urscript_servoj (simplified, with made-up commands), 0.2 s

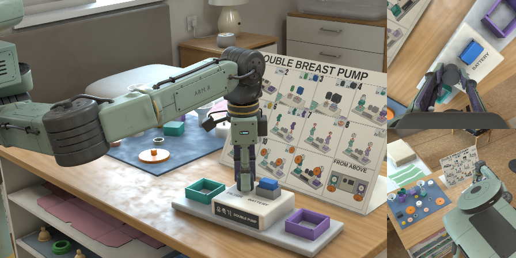R joints 103 100 -82 99 101 -95 44, 537 -405 80, 2 1 -100, -74 -68 -2, 34. Torso joints 618. Base. Camera -326 -1173 634, 64 68 -35, 71 -70 -5
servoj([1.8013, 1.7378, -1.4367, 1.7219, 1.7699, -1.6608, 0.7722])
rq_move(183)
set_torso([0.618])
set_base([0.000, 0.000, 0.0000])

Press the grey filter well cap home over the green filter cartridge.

servoj([1.8034, 1.7363, -1.4306, 1.7205, 1.7744, -1.6648, 0.7700])
rq_move(204)
set_base([0.000, 0.000, 0.0001])
